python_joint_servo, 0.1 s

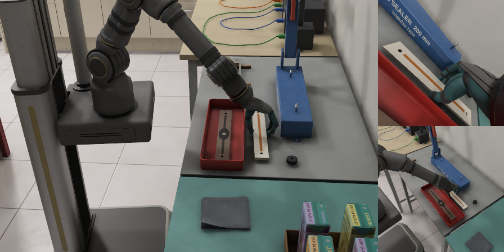R joints 28 23 -6 107 49 24 -69, 494 -213 16, 0 0 -100, 99 -10 0, 31, tips 13 18 104, 18 61 105, 3 62 105. Torso joints 449. Base. Camera 307 -1333 729, -1 85 -52, 100 -1 -4
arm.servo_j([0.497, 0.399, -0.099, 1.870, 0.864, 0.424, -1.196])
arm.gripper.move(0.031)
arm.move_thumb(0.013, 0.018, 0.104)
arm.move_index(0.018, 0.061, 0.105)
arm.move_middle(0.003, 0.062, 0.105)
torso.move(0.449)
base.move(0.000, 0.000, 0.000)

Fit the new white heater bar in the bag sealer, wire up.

arm.servo_j([0.395, 0.323, -0.185, 1.817, 0.701, 0.516, -0.984])
arm.gripper.move(0.016)
arm.move_thumb(0.014, 0.032, 0.101)
arm.move_index(0.018, 0.051, 0.103)
arm.move_middle(0.004, 0.056, 0.104)
